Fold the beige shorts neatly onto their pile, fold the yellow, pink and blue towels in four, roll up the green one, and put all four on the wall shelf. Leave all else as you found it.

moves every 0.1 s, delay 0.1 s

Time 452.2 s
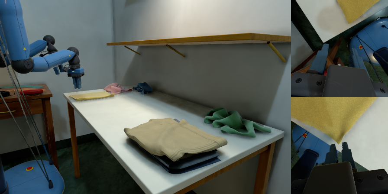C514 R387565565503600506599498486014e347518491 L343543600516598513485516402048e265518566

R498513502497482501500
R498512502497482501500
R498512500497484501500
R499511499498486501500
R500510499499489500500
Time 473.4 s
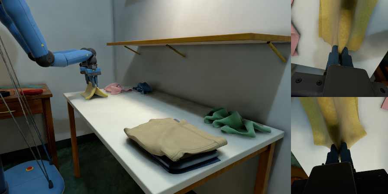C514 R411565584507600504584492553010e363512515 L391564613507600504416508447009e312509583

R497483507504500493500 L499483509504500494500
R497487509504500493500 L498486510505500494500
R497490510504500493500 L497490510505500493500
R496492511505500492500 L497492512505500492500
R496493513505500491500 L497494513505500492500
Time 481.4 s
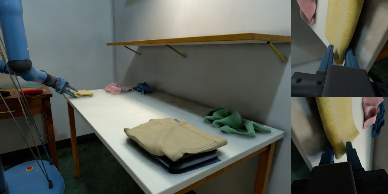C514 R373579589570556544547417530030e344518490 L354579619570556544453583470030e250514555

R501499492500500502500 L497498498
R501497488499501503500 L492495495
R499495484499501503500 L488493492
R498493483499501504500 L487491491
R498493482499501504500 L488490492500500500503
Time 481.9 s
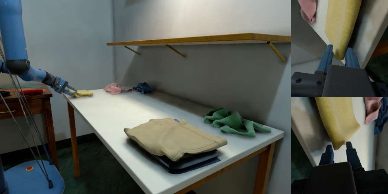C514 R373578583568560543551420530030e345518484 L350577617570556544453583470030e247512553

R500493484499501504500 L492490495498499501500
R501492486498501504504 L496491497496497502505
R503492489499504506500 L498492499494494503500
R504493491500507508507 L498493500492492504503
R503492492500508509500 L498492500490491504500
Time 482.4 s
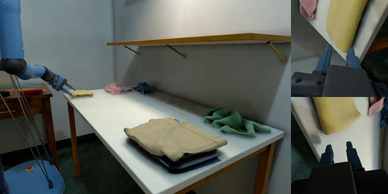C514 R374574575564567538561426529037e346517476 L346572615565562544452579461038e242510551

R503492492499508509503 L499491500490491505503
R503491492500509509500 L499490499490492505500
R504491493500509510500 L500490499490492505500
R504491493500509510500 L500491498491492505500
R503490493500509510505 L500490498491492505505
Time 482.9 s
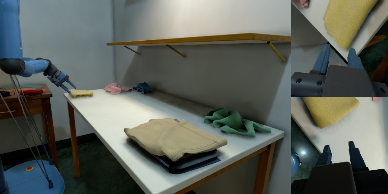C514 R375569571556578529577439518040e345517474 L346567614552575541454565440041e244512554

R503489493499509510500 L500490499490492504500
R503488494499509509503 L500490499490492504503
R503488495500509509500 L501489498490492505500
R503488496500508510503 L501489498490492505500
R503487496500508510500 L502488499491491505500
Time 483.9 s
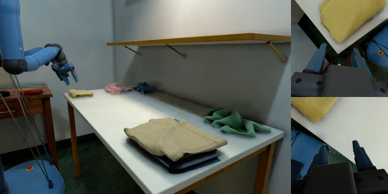C514 R379555566530594514595471489057e343518481 L347554612526594522469530409057e261517563

R503484500500508510500 L504485498491492505500
R504485501500508509500 L504486499491492504500
R503490501 L503492500494495503500
R501496501500502502503 L501497500498499501503
R499500500 L500499500500500500500
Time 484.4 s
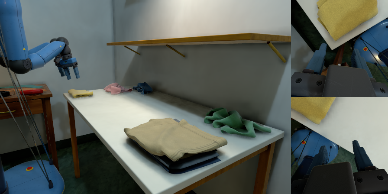C514 R380548566518598511596485477057e345518489 L349548612517598511479514403057e273518569

L499500499
hold
hold
hold
B502499500
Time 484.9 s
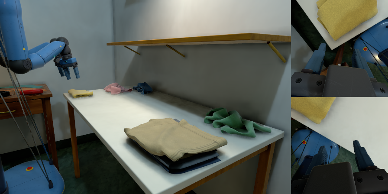C514 R380548566517598511596486476060e345518489 L349548612518598511479515403060e273518569

B506494501
B512487503
B519480504
R504501499 B525475504
B530470505
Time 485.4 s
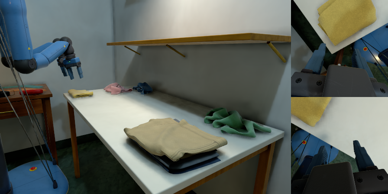C514 R388548566518598511596485477060e352518489 L356548611518598511480515403060e279518568

B534466507
B537463508
B538462507
B538461507
B537461507
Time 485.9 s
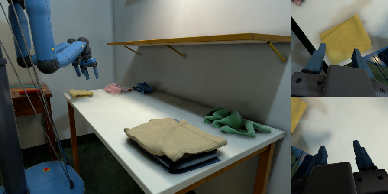C514 R415548567517598512597485480060e380518488 L382548611517598512483515403060e305518565

B536463507
B533467507
B529471506
B524475504
B519481503
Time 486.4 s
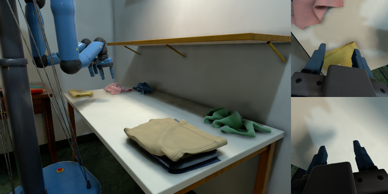C514 R440549567516598512597486482060e407518488 L406548611517598512485515402060e330518563

B512488503
B505495501
hold
hold
hold
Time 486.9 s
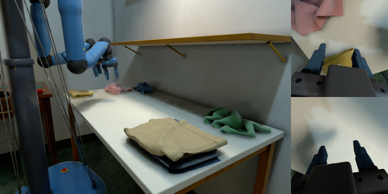C514 R445548568517598512597486483060e415518488 L411548611517598512486515402060e338518563

hold
hold
hold
hold
hold
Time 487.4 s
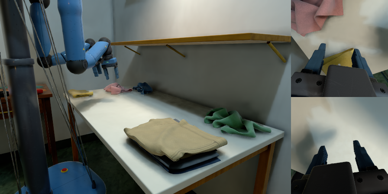C514 R446548568517598512597486483060e415518488 L411548611517598512486515402060e338518563

R504501505502498500500 L500500504499495500500
R511503511504496500503 L502500508498491499503
R516505516505494500500 L503500511498487499500
R518505518506493499506 L504499513498485500506
R519506519506492499500 L504499514498484500500
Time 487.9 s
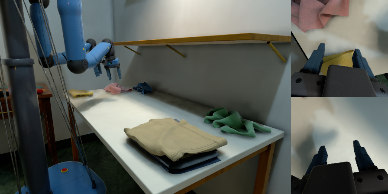C514 R450550573516597519598486489062e416518490 L412548614516598512501512401066e340518564

R519506520506492500500 L503500515497483499500
R518505520507492500500 L502500514497483499500
R518505518507492499504 L502500513498484499503
R516504516506494499500 L503499512499487499500
R512503513504495500500 L503499509499490499500
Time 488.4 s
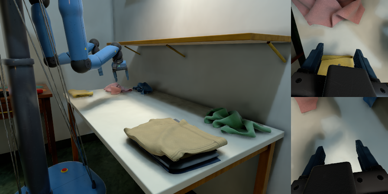C514 R461553583513594532599486502070e419518494 L414548622513598512531507405069e346518569

R506502507502497500500 L501499505499494500500
hold
R500499500
hold
hold
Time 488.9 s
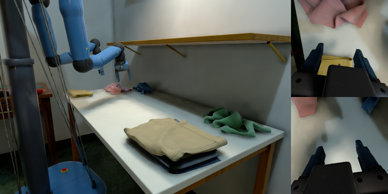C514 R463554586511593535599486505070e420518496 L414548624513598512538506408069e348518570

hold
R500502500 L501502500
R500508500e499508499 L500508500e500508500
R500515499e500517499 L500515500e500517500
R500521499e499522499 L500522500e499522500
R500526500e499521499 L500526500e498521499
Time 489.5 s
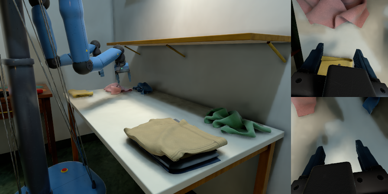C514 R463558586512593535599486505070e420521496 L414552624513599512538506408069e348521570

R500525500e499520499 L500525500e498520499
R499520500e500520499 L500520500e499520500
R499519500e500520500 L500518500e500520500
R500519500e500520500 L500518500e500520500
R500518500e500520500 L500519500e500520500
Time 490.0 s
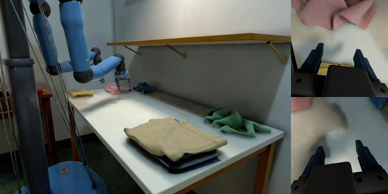C514 R463571586512593535599486505070e420532496 L414565624513598512538506408069e347533570

R500516500e500520500 L500517500e500520500
R500512500e500518501 L500512500e501518501
hold
hold
hold
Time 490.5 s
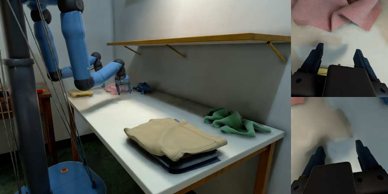C514 R463578586512593535599486505070e420542496 L414572624513598512538506408069e348542570

hold
hold
R503496511501497501500 L498499500499497499500
R506492522502494502497 L497498501499494499496
R509490529502493503500 L496498502499493499500
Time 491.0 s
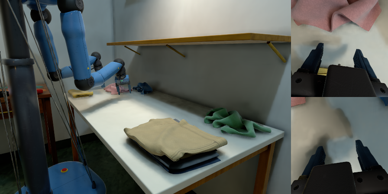C514 R463577587510593536599486507070e421541498 L414572624513598512540505408069e348541570

R509491531502492504500 L496498502499493499493
R509491533502491504500 L495497501498492499500
R508492534502490504497 L494496501498491499500
R507493534503489504500 L494496502498490499496
R507494534503488505500 L494496502498490499492
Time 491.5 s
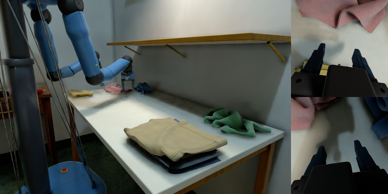C514 R468572605498592540597493522064e431536514 L411570625513599511553502415062e347541570

R506495533503488505500 L494496502498489499500
R504496531503488505496 L494496502498489498497
R501498527503488505500 L494496502498489498500
R499498524503488504500 L493496502498489499496
R497500521503492503500 L493496502499489499500
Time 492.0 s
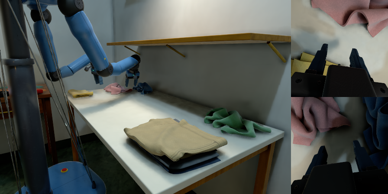C514 R471570622479588542590500544060e441527530 L408568626514599510569497428051e346541570

R496503518502495501500 L494496502499489499497
R497507515 L494496502498490499500
R497511513 L495496502498491498500
R497514511500499499500 L495496502498491498500
R497514509 L495497502499492499495
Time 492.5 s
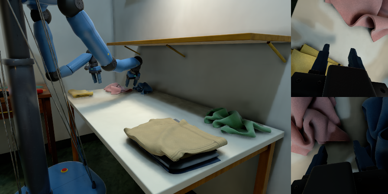C514 R469573632473587542585501552060e445520538 L405566627515598509582493443044e345542570

R498513508501499500500 L496497501499493500500
R498512506 L497498501499494500500
R499506503
R499502500500500499500 L499499500
hold
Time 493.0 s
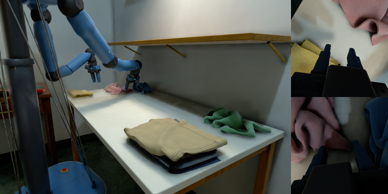C514 R468580636473586542584501554060e446516542 L403565628515599509588491453039e345542570

hold
R499502501
R498505503
R498505503
R498504502
